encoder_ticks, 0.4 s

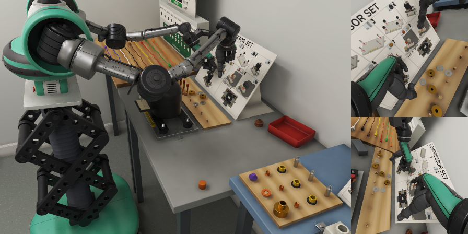R joints 64 27 -34 71 70 -84 -36, 616 -151 998, 0 0 -100, 49 87 0, 71, tips 15 -12 123, 15 104 124, 6 44 75, -10 40 66, -21 39 60. L joints 59 13 -42 64 53 -68 3, 623 19 901, -17 -17 -97, -86 51 6, 23, tips 16 -21 106, 16 -74 107, 7 -44 74, -10 -40 66, -22 -39 60. Torso joints 277. Base. Camera 53 -1113 1485, 30 78 -55, 93 -36 -1
2782,2352,1660,2852,2840,1094,1635,71,15,-12,123,15,104,124,6,44,75,-10,40,66,-21,39,60,2723,2192,1567,2778,2648,1270,2087,23,16,-21,106,16,-74,107,7,-44,74,-10,-40,66,-22,-39,60,277,0,0,2048

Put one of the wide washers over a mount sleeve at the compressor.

2783,2351,1660,2850,2841,1092,1633,72,15,-13,123,15,106,124,6,44,74,-10,40,66,-20,39,60,2710,2188,1534,2771,2675,1307,1893,23,16,-21,106,16,-74,107,7,-43,74,-10,-40,66,-21,-39,59,277,0,0,2048
